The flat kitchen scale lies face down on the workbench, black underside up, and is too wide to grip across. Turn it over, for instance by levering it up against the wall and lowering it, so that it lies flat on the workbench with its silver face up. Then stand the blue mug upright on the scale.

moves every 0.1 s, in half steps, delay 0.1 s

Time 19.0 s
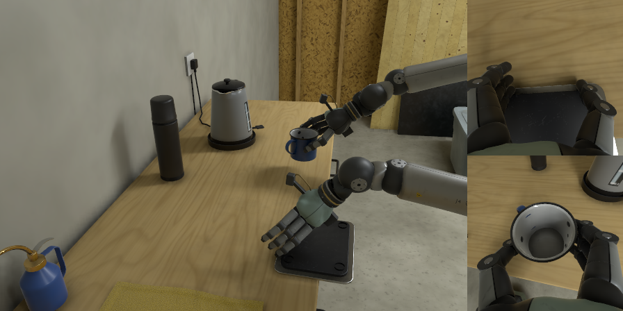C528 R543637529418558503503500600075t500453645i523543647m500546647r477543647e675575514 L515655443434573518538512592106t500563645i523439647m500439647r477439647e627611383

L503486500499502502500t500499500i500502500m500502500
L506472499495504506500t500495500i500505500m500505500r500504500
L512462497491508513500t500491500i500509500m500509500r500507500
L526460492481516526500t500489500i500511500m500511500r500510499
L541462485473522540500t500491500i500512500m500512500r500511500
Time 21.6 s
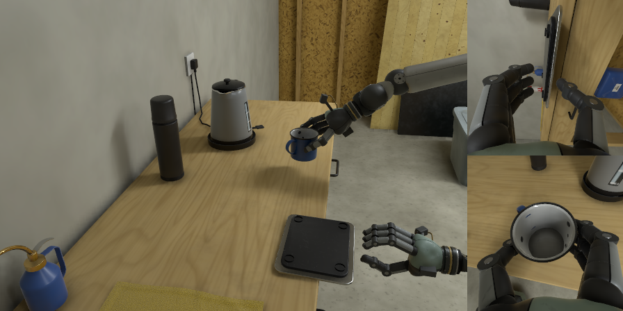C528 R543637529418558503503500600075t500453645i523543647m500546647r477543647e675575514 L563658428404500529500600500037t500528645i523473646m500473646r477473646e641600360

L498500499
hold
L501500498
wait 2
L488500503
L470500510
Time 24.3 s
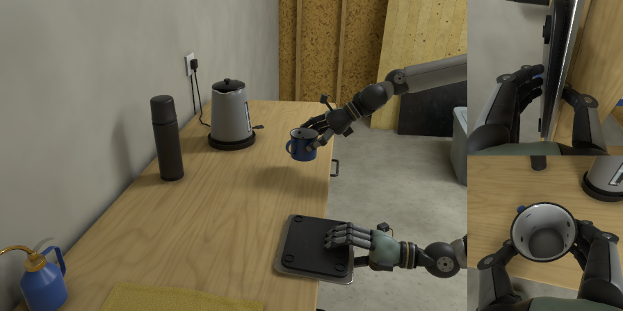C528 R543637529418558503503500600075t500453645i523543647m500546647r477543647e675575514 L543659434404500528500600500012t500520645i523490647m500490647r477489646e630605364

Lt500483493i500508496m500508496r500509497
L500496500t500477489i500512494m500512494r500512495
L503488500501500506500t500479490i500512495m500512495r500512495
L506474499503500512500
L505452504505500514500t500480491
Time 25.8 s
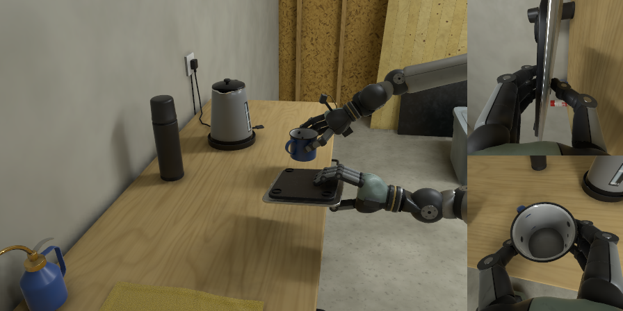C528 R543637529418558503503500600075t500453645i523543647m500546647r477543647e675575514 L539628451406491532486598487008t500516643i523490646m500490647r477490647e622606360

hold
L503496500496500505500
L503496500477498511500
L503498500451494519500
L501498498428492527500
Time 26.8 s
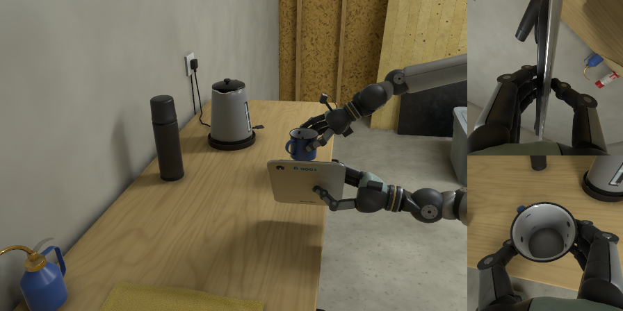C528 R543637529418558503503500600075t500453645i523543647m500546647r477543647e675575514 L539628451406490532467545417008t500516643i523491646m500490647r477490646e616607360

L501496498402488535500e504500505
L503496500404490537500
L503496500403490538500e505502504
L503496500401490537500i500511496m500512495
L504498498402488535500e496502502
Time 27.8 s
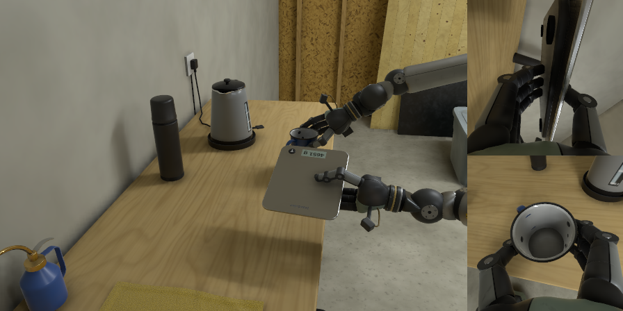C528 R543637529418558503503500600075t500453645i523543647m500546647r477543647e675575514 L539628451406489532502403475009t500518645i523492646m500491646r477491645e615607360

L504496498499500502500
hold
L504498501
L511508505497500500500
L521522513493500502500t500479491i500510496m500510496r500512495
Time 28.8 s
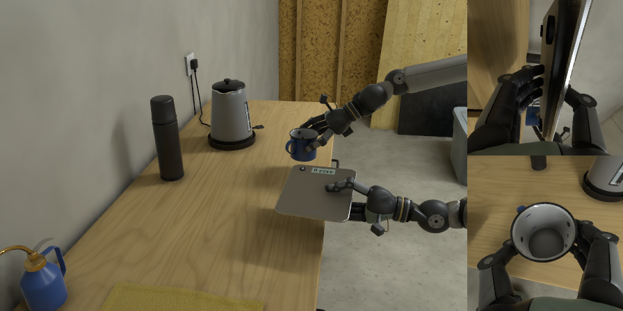C528 R543637529418558503503500600075t500453645i523543647m500546647r477543647e675575514 L549644459407493535506400494009t500518645i523491646m500491646r477491646e621610372

L511554505494500495500
L503544500496500495500
L500536500498500493500t500484494i500508497m500508497r500510496
L498526499t500495498i500503499m500503499r500503499
L501518498500500497500t500501500i500499500m500499500r500499500
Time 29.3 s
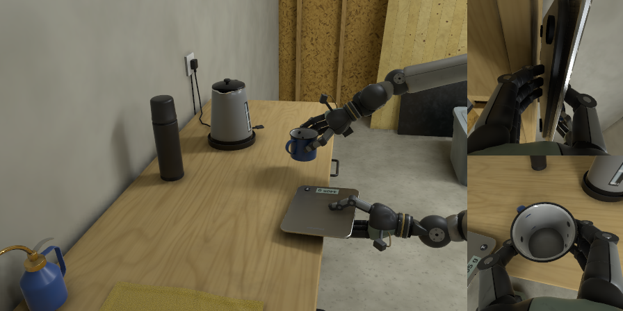C528 R543637529418558503503500600075t500453645i523543647m500546647r477543647e675575514 L551657461407498536501400499009t500518645i523491646m500491646r477491646e623611378

L501512498
L501506498498500499500t500501500
Lt500501500i500500499m500500499r500500499
L503498500t500504499i500498499m500498499r500498499
L504496498t500507500i500491500m500491500r500491500
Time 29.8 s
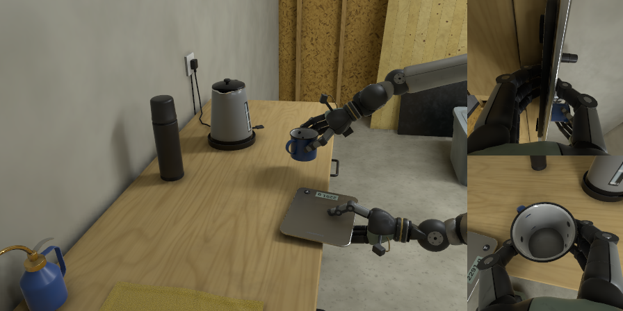C528 R543637529418558503503500600075t500453645i523543647m500546647r477543647e675575514 L550661461407500536500400500013t500519645i523488647m500488646r477488646e623611379

Lt500510500i500487499m500487499r500486500
L509498494t500512500i500481499m500484499r500483500
L519496491498500496500t500513500i500485500m500484500r500485500
L535492486495500489500t500513500i500487501m500487501r500488500
L547488480495500484500t500513500i500490501m500489501r500489500
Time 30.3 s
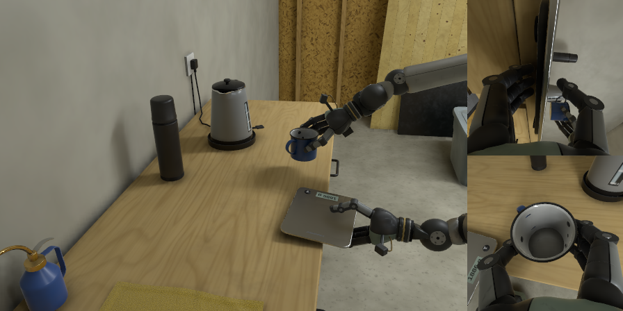C528 R543637529418558503503500600075t500453645i523543647m500546647r477543647e675575514 L553660460407503536497400501045t500533645i523470646m500470646r477470646e625610375

L554484477494500481500t500509500
L553480479493500480500t500505500
L538478485493500482500t500501500m500498500
L521476491493500485500t500499500
L504478498496500492500m500499500
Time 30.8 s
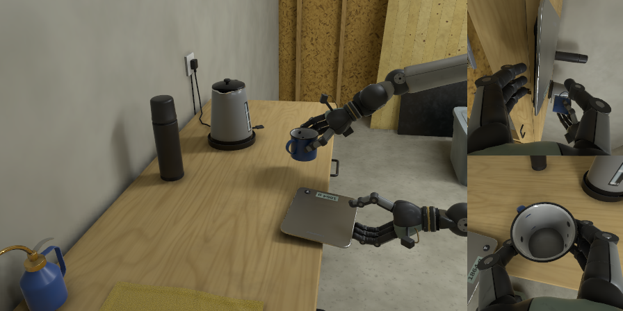C528 R543637529418558503503500600075t500453645i523543647m500546647r477543647e675575514 L565656455409521535480402507062t500542645i523462647m500462647r477461646e630606364

L490482503
L482486507500500500500
L480486507
L480484507500500500500
L477482508r500501501
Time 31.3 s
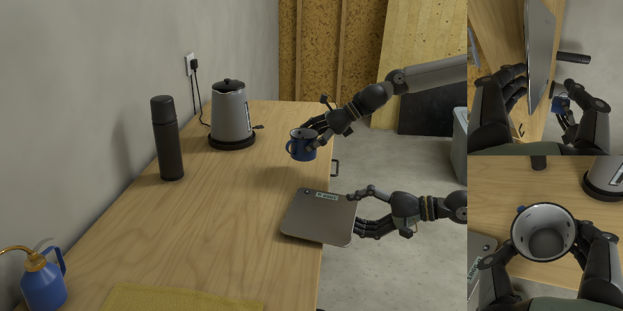C528 R543637529418558503503500600075t500453645i523543647m500546647r477543647e675575514 L562652456409524535477403509063t500541645i523461647m500461647r477460646e628606363

L467482511500500497500e464510506
L458486517499500494500e439514510
L449490520498500493500e434514516
L442494522496500492500m500502500r500502500e441512519
L439496522498500493500i500502500e450510521
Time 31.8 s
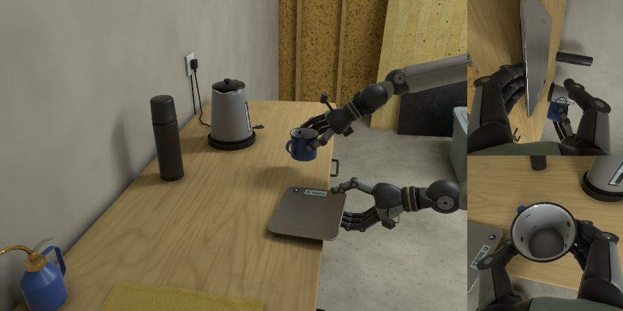C528 R543637529418558503503500600075t500453645i523543647m500546647r477543647e675575514 L551649461411529534473404510064t500541645i523460647m500460647r477460647e614609366

L441496524498500493500r500502500
L451498519m500502500r500503500
L466498512498500496500m500503500
Lm500502500
L498500499r500501499
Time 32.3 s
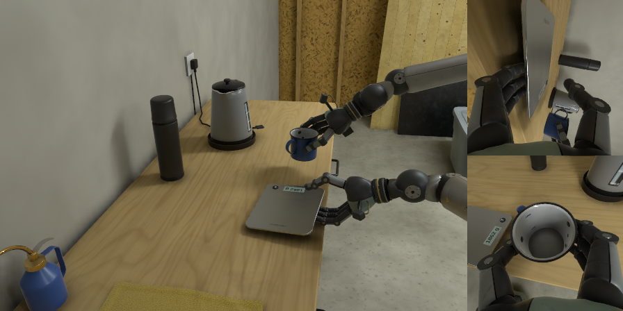C528 R543636529418558503503500600075t500453645i523543647m500546647r477543647e675575514 L538649466412535533468406512062t500541645i523462647m500462647r477462647e607610369

L516498492i500500499
L529496487m500500499e501498491
L548492478m500499500e485496487
L552486469r500499500e470494483
L545482449i500499500e470488466
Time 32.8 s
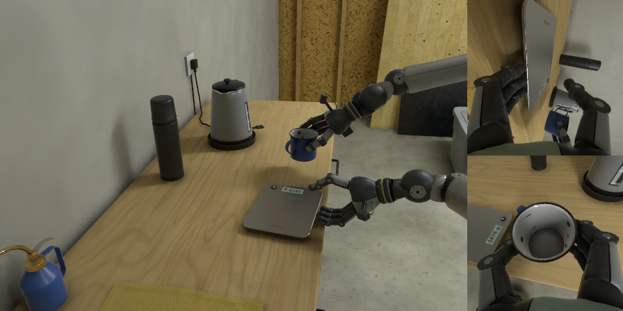C528 R543637529418558503503500600075t500453645i523543647m500546647r477543647e675575514 L545648462412535534468406512062t500541645i523462646m500462646r477462646e604609366

L526478430i500499501
L508476411e508466417
L493476398e531452399
L489474393e538440397
L487474392e513434403
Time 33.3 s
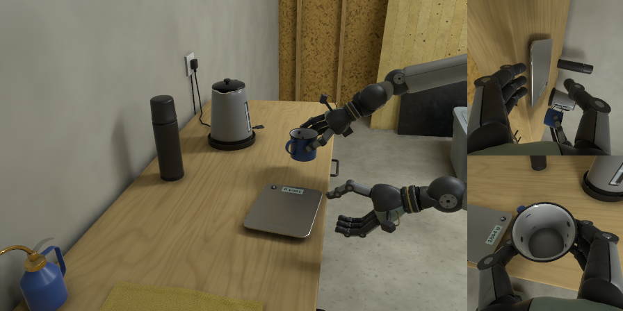C528 R543637529418558503503500600075t500453645i523543647m500546647r477543647e675575514 L548643443412535534467406513062t500541645i523461647m500461647r477461646e605602348

L486476393
L485476395
L485476398
L488478405
L493482425
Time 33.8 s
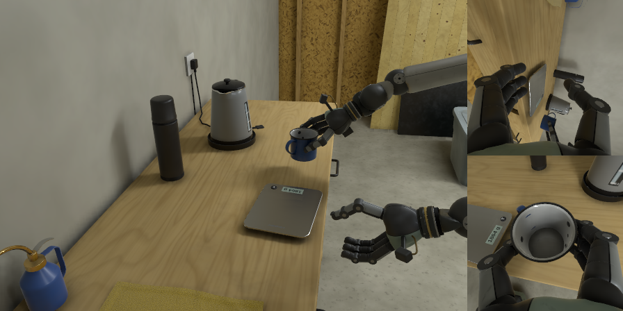C528 R543637529418558503503500600075t500453645i523543647m500546647r477543647e675575514 L544636412413535534468406513062t500541645i523461647m500461647r477461646e600577321

L497488450
L499494477
hold
hold
hold
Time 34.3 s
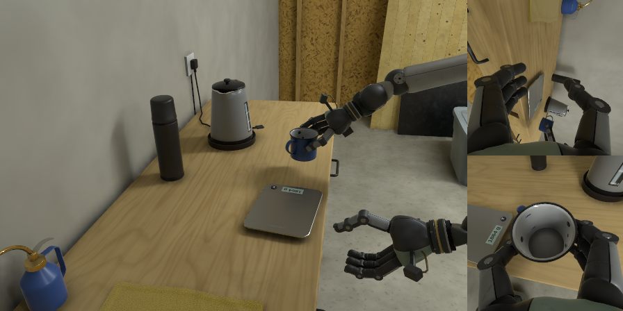C528 R543637529418558503503500600075t500453645i523543647m500546647r477543647e675575514 L543634403412534534468406512062t500541645i523461647m500461647r477461646e598571318

hold
hold
L504498498
L506498499
hold
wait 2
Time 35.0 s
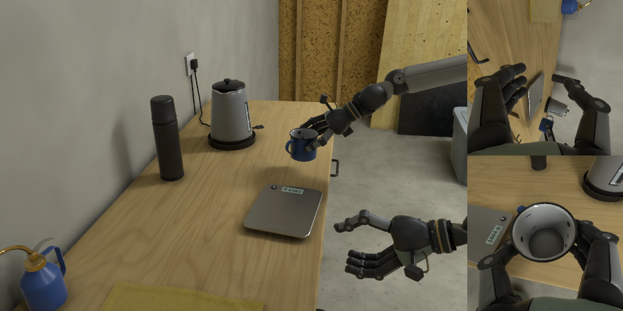C528 R543637529418558503503500600075t500453645i523543647m500546647r477543647e675575514 L543634403412534534468406512062t500541645i523461647m500461647r477461646e599571318

R497496483
R490496463
R480494436
R471492414
R465492402e472514470
R464494397e468512466
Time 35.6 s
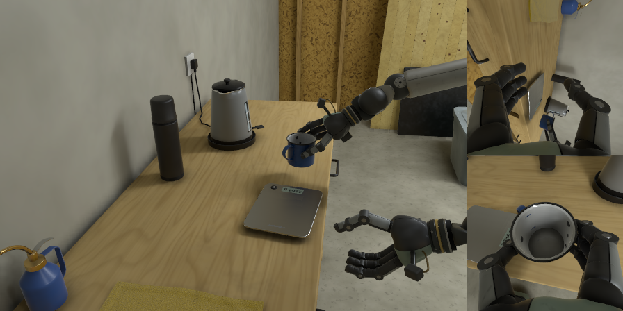C528 R539636517418558503503500600075t500453645i523543647m500546647r477543647e673578510 L543634403412534534468406512062t500541645i523461647m500461647r477461646e598571318

R464494397e464512464
R465492398e462512460
R465494398e460510456
R467496402e460508453
R472506413e461508452
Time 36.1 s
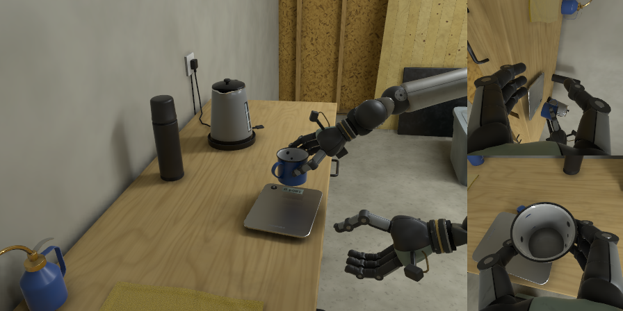C528 R528635486418558503503500600075t500453645i523543647m500546647r477543647e661582497 L543634403412534534468406512062t500541645i523461647m500461647r477461646e599571318

R477518429e467508454
R485528452
R493530472
R499528487
R502520494
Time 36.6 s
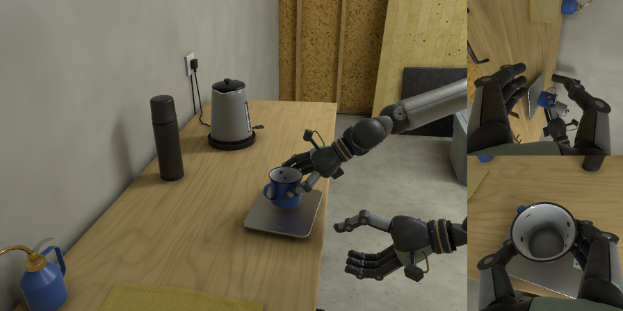C528 R523641473418558503504500600075t500453645i523543647m500546647r477543647e656583489 L543634403412534534468406512062t500541645i523461647m500461647r477461646e599571318

R504514498
R504508498
hold
hold
Rt500513499i500493500m500493500r500493500
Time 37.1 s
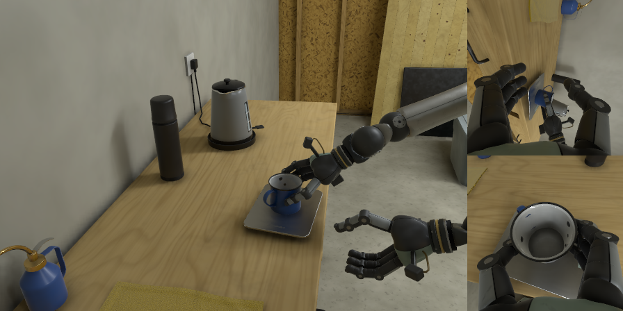C528 R522644472418557503503500600075t500453645i523543647m500546647r477543647e655584487 L543634403412534534468406512062t500541645i523461647m500461647r477461646e599571318

Rt500501500i500500501m500500501r500500501
Rt500499500i500501500m500501500r500501500
hold
Rt500499500i500501499m500501499r500501499
Ri500501500m500501500r500501500
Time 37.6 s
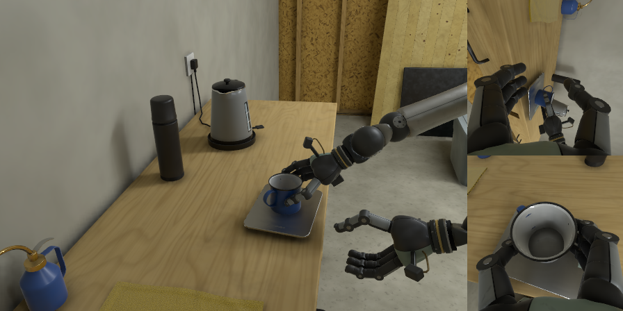C528 R523645472418557503503500600079t500450645i523545647m500547647r477544647e655584486 L543634403412534534468406512062t500541645i523461647m500461647r477461646e599571318

Rt500495500i500505500m500505500r500505500
Rt500492500i500509500m500507500r500509500
R503498500i500507500
Rt500497500m500503500
hold
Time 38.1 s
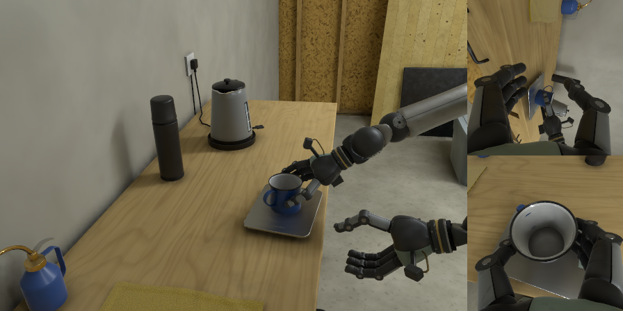C528 R523645472418558503503500600092t500444645i523553647m500554647r477552647e655584486 L543634403412534534468406512062t500541645i523461647m500461647r477461646e599571318

Ri500501500
hold
hold
R506494499t500497500i500502500m500502500r500503500
R511486498t500494500i500506500m500505500r500506500
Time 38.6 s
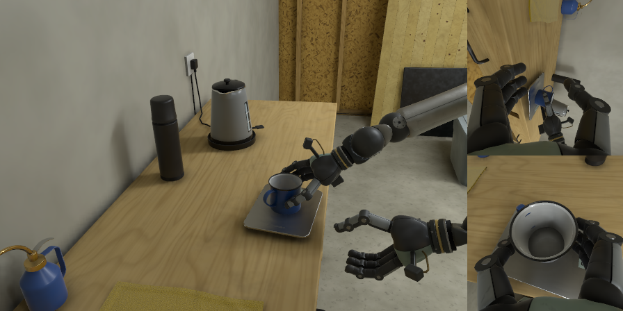C528 R523645472418558503503500600092t500444645i523554647m500554647r477554646e655584487 L543634403412534534468406512062t500541645i523461647m500461647r477461646e599571318

R518474499t500493500i500507500m500507500r500507500
R530460500m500505500e527500534
R541446498e535498543
R551432498e543500546
R554424497e547502544
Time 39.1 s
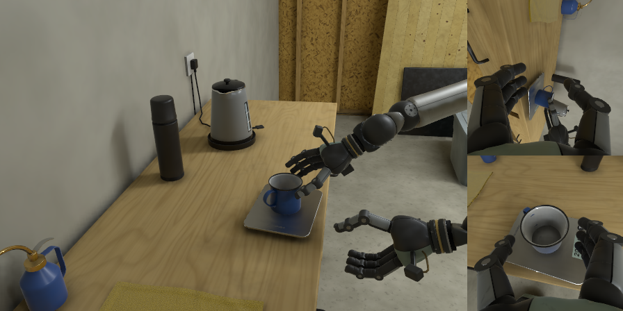C528 R531633471418558503504500600104t500438645i523561647m500560647r477561647e664585496 L543634403412534534468406512062t500541645i523461647m500461647r477461646e599571318

R557420497
R550430497e543514516
R537450497e530518500
R521472498
R510486500 L501498498
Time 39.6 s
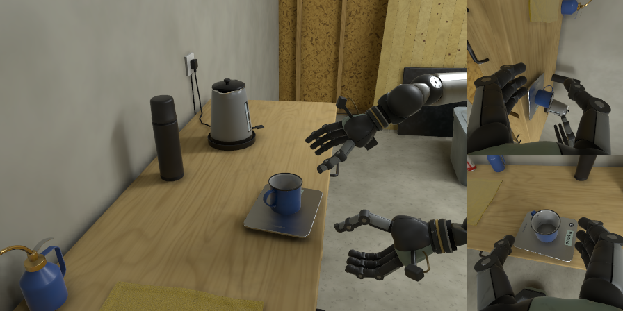C528 R542618471418557503503500600105t500438645i523561647m500560647r477561647e674588501 L543634403412534534468406512062t500541645i523461647m500461647r477461646e599571318

hold
hold
hold
hold
hold
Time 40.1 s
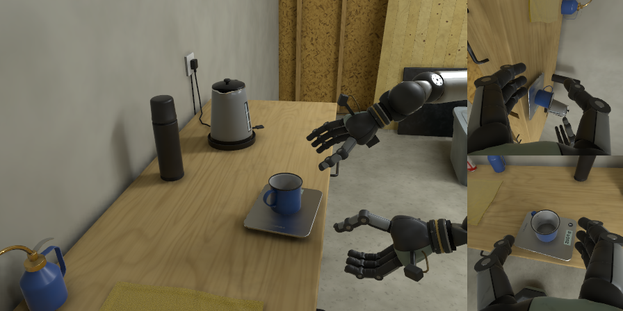C528 R542617471418558503503500600105t500438645i523561647m500560647r477561647e674588501 L543634403412534534468406512062t500541645i523461647m500461647r477461646e598571318

hold
hold
hold
hold
hold
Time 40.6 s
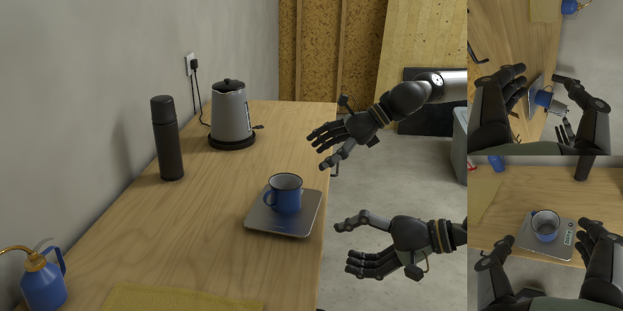C528 R542617471418558503503500600105t500438645i523561647m500560647r477561647e674588501 L543634403412534534468406512062t500541645i523461647m500461647r477461646e598571318

done
